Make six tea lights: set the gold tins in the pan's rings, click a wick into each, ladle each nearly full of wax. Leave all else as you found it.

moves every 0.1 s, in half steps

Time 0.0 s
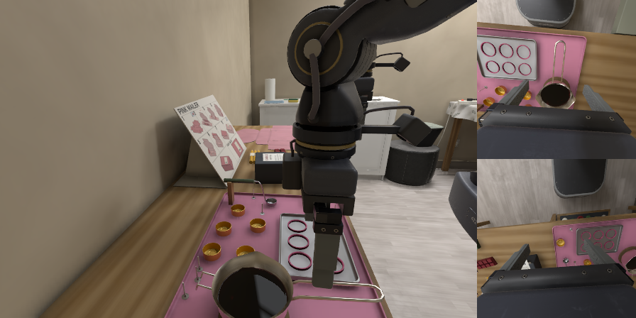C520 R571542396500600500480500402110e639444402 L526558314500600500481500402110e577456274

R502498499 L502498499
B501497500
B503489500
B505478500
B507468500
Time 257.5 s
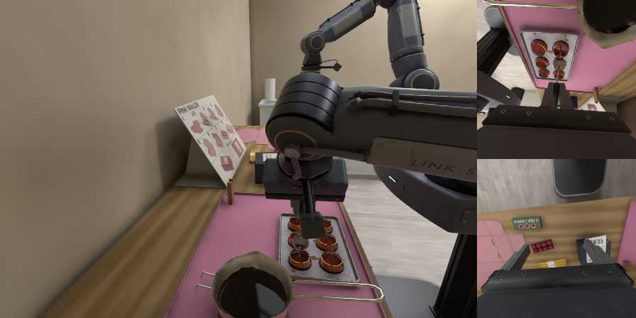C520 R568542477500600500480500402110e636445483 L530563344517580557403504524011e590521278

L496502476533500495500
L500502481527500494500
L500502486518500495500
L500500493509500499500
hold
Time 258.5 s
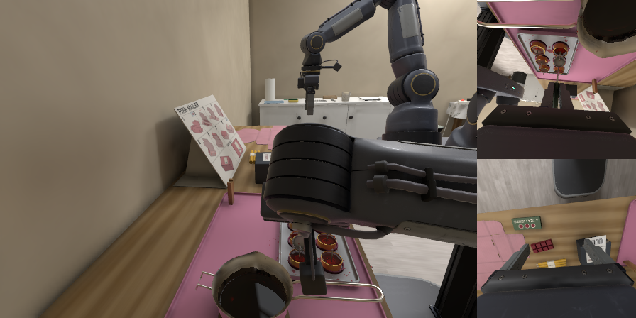C520 R568542477500600500480500402110e636445483 L529564340520568571403503524011e592531277

hold
hold
hold
hold
hold
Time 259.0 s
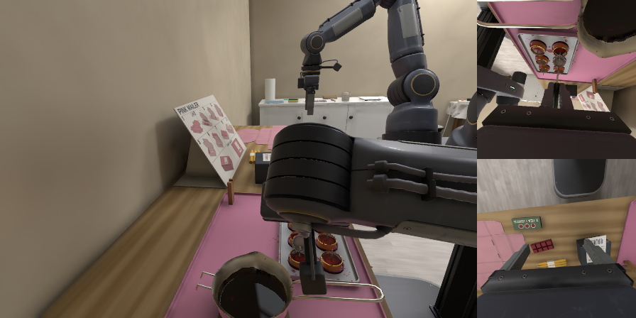C520 R568542477500600500480500402110e636445483 L529564340520568571403503524011e592531277

L505492508491500501500
L505486516481500503500
L505480523473500506500
L506478527468498506500
L503474527471492503500e485444510
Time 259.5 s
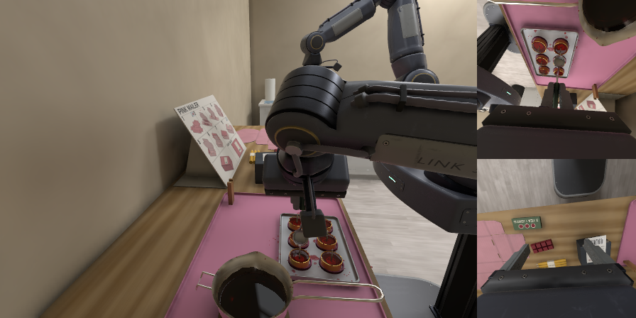C520 R568542477500600500480500402110e636445483 L530560345516582555403505522011e590520278

Re499500498 L499468524475486498500e478448514
L495470532478480493500e476450518
L488476544482474490500e468454524
L487488549483470489500e464462529
L487496554483470489500e462468530
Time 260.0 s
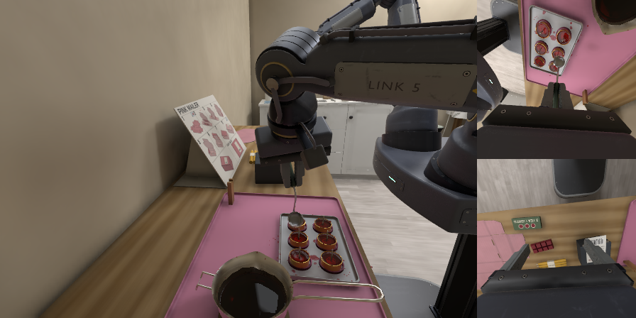C520 R568542477500600500480500402110e636445483 L526554356513590541401515497011e582507283

L487500556485470491500
L485502553485470491500
L485504550483470489500
L485504550485470488500
L485504550486470490500
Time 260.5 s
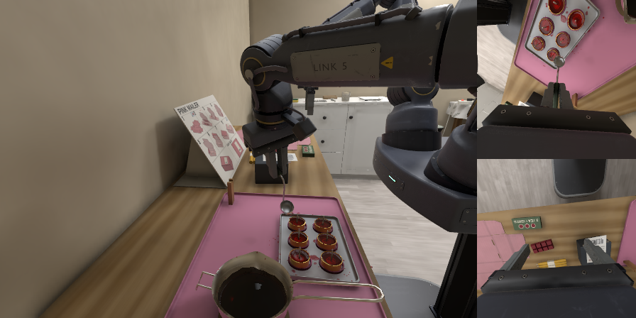C520 R568542477500600500480500402110e636444483 L522556370512594531408523467011e570499295

L486504548485470491500
L487504547483470489500e457490555
L485506546483470489500e456496557
L485508546483470489500e459496558
L486506545483472489500e461496561
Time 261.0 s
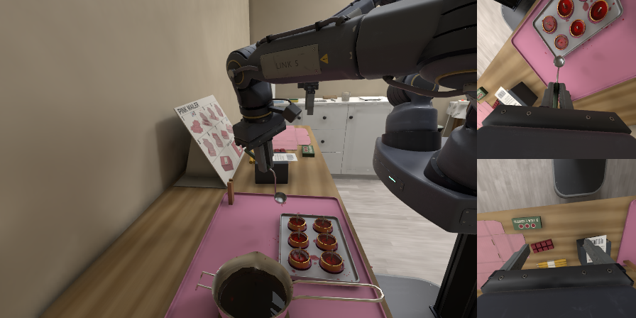C520 R568542477500600500480500402110e636444483 L517558383516597519425524439011e559496309

L485506543483470489500e464498562
L486506540485470491500e467500560
L488508539485472491500e469504561
L486510540483470489500
L488514539483470489500
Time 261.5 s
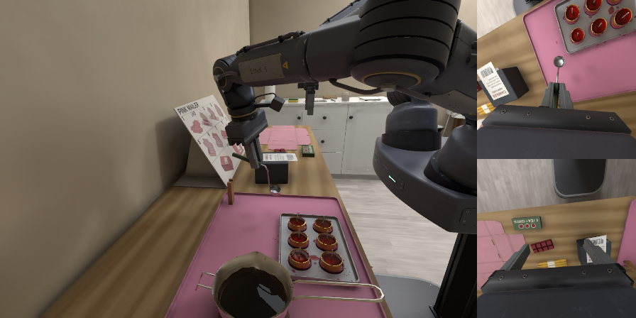C520 R568542477500600500480500402110e636444483 L512561394522597509448520417011e550496326

L488516537485472491500
L489526531485470491500
L491534523483470489500
L490540511483472489500
L491544501485474491500
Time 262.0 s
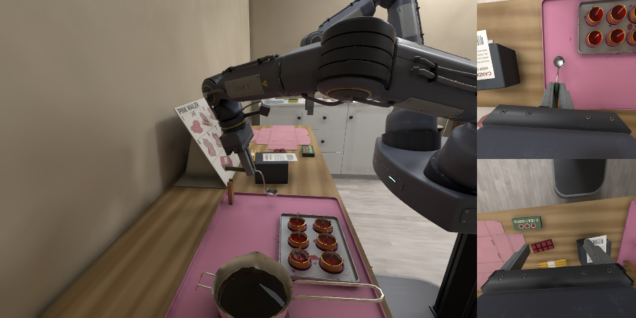C520 R568542477500600500480500402110e636444483 L509570400530595501474510404011e544501341

L495538496491482494500
L499528496496490498500e493522507
L502520496e494522499
L502516499e497512502
L502508499500500500500e498506504
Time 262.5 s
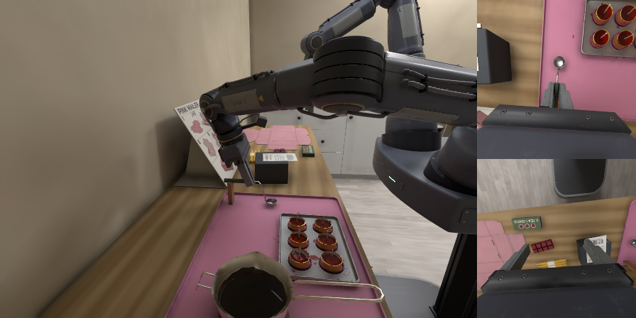C520 R568542477500600500480500402110e636444483 L508576400532595500481507402011e543506343

hold
hold
hold
hold
L502498499
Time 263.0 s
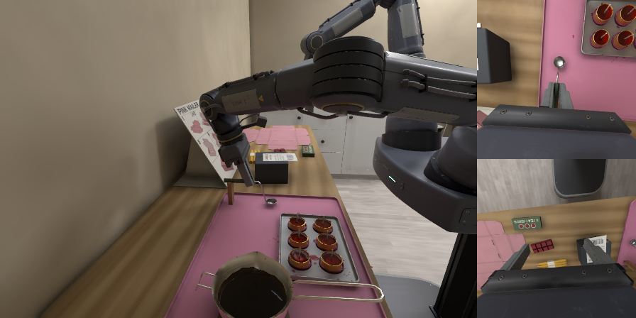C520 R568542477500600500480500402110e636444483 L508576400532595500481507402011e543507344

hold
hold
hold
L502498499500500500519
hold
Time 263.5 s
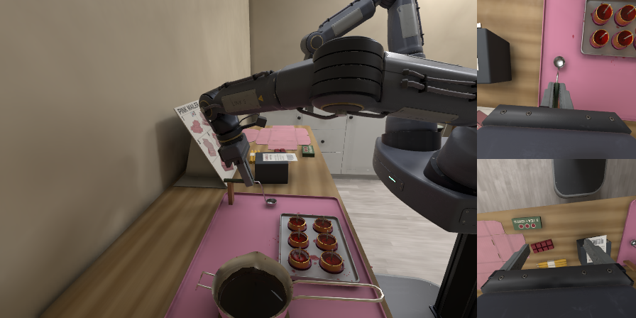C520 R568542477500600500480500402110e636444483 L508576400532595500481507402011e543506344

hold
hold
hold
hold
L500496500500500500530
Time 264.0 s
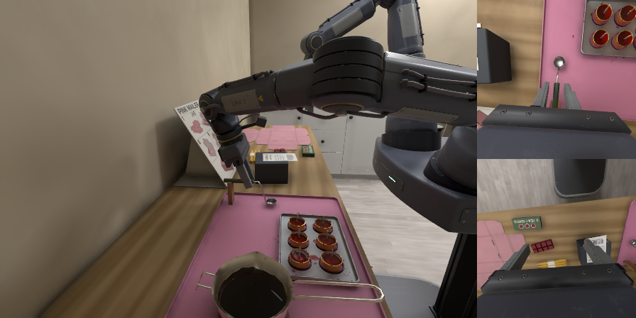C520 R568542477500600500480500402110e636444483 L508576400532595500481507402030e543506344

L498488501
L497474499500500500540
L502448496500500500540
L512426497500500500538
L528420496
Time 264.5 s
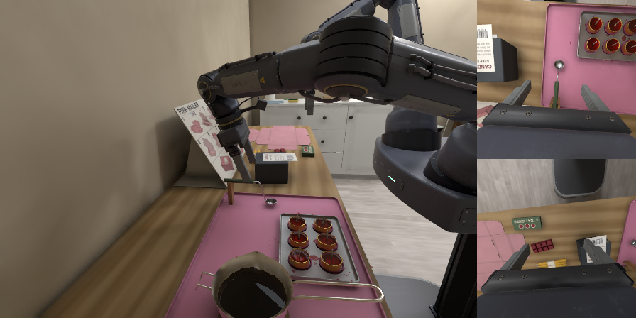C520 R568542477500600500480500402110e636444483 L509566399532595500481507402101e544501344

L537426495e516460477
L533442495e513472480
L524462496
L512478497
L508488497
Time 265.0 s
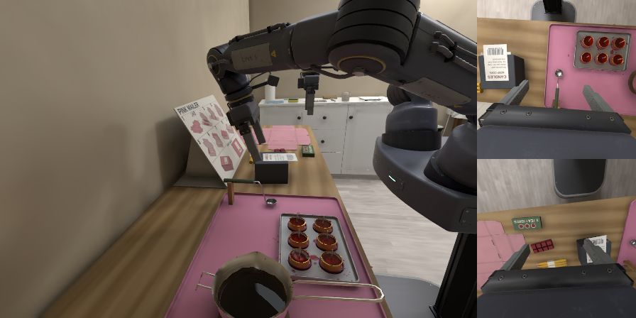C520 R568542477500600500480500402110e636444483 L515552398532595500481507402110e547492339

hold
hold
hold
hold
hold
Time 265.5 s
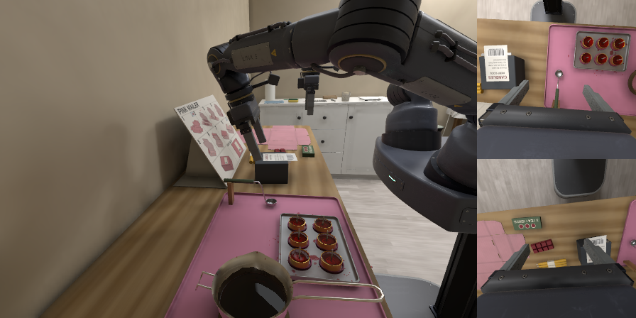C520 R568542477500600500480500402110e636444483 L516552398533595500481507402110e548492339

L502498499
hold
hold
hold
hold
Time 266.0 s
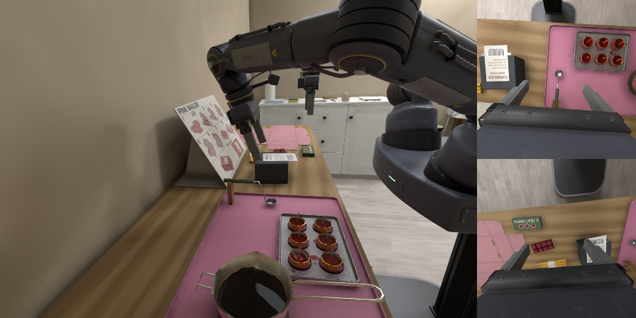C520 R568542477500600500480500402110e636444483 L516552398533595500481507402110e548492339

hold
hold
hold
hold
hold
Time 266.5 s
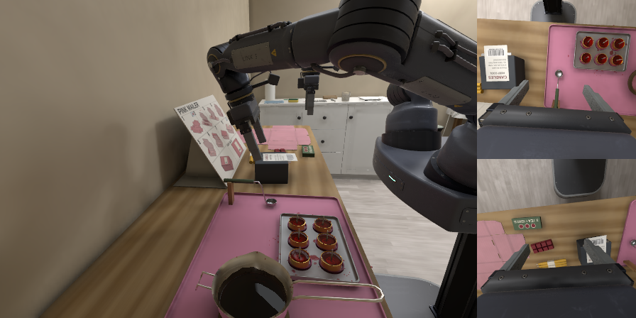C520 R568542477500600500480500402110e636444483 L516552398533595500481507402110e548492339

hold
hold
hold
hold
hold
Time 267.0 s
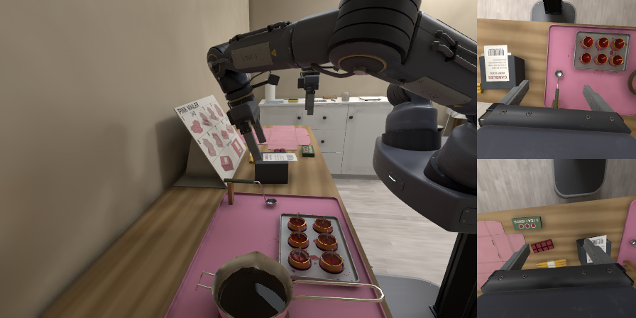C520 R568542477500600500480500402110e636444483 L516552398533595500481507402110e548492339

done
